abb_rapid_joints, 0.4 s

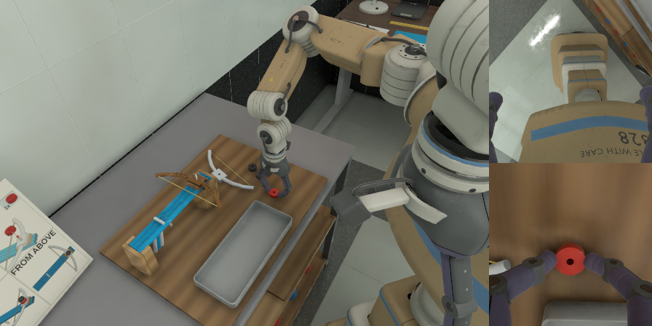R joints 85 77 -123 116 -56 -17 -7, 228 -449 35, -1 0 -100, -66 75 0, 24, tips 0 -21 146, 0 20 146. L joints 168 -2 -122 88 -54 79 -86, 276 68 516, 0 0 -100, 0 -100 0, 126, tips 0 75 146, 0 -74 147. Torso joints 566. Base. Camera 456 199 848, -15 -69 -71, -96 27 -5
T_ROB_R: MoveAbsJ [84.8,77.1,-122.7,116.0,-55.5,-16.9,-7.1], vmax, fine, tool0;
T_ROB_R: g_MoveTo 24.1;
T_ROB_R: Set_thumb [0.0,-20.9,145.7];
T_ROB_R: Set_index [0.0,19.8,146.0];
T_ROB_L: MoveAbsJ [168.5,-2.3,-121.8,88.3,-53.9,78.9,-85.6], vmax, fine, tool0;
T_ROB_L: g_MoveTo 126.1;
T_ROB_L: Set_thumb [0.0,74.6,146.0];
T_ROB_L: Set_index [0.0,-74.0,146.6];
Set_torso [566.5];
Set_base [0.0,0.0,0.0];

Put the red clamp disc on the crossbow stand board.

T_ROB_R: MoveAbsJ [83.7,77.0,-122.7,115.3,-54.1,-17.1,-8.0], vmax, fine, tool0;
T_ROB_R: g_MoveTo 9.1;
T_ROB_R: Set_thumb [0.0,-16.9,144.2];
T_ROB_R: Set_index [0.0,13.8,144.0];
T_ROB_L: MoveAbsJ [168.6,-2.3,-121.7,88.3,-53.9,78.9,-85.6], vmax, fine, tool0;
